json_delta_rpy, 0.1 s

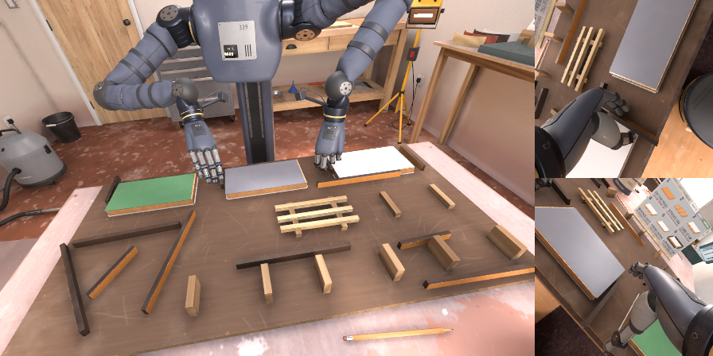R 468 -47 64, 3 -4 -100, 85 52 1, 96, tips 14 -27 114, 21 121 114, 4 122 116, -12 122 111, -28 117 92. L 386 291 42, -41 13 -90, -86 28 43, 39, tips 15 -20 125, 24 -73 126, 6 -74 125, -10 -40 66, -21 -39 59. Base. Camera 1029 207 482, -77 -12 -63, -11 99 -6

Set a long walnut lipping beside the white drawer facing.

{"left": {"position": {"x": 0.1, "y": 1.5, "z": 9.7}, "rotation": {"roll": 0.0, "pitch": 0.0, "yaw": 0.5}, "grip": 0.41}}
